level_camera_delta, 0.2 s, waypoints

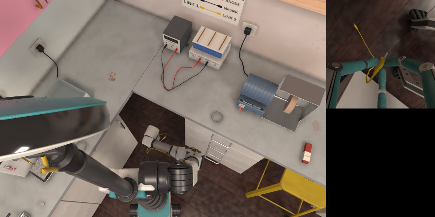R -201 1827 475, -1 100 0, -30 0 -95, 11, tips 0 -10 200, 10 9 200, -10 9 200. Base. Camera 2282, -8 92 38, 100 8 0

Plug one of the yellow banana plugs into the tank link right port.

R500458498499500499489t500518494i500488498m500488498 B500500500
